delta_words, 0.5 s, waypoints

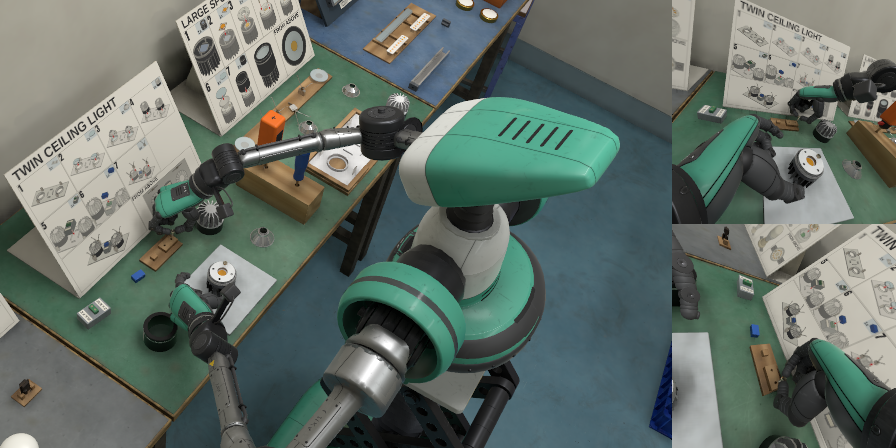R -106 1349 1028, -2 100 -1, -97 -2 -24, 0, tips 17 35 106, 19 56 108, 6 43 72, -10 40 65, -22 39 58. L -19 1303 871, 32 57 75, 92 1 -40, 55, tips 15 1 124, 15 -94 125, 6 -44 74, -10 -40 66, -22 -39 59. Base. Camera 1384, 14 77 63, 98 -18 0

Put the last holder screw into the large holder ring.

R right 45 up 46 near 49 ccw 9 close 1t500500500i500499500m500500500r500500500l500500500 L right 0 open 1t500500500i500500500m500500500r500500500l500500499
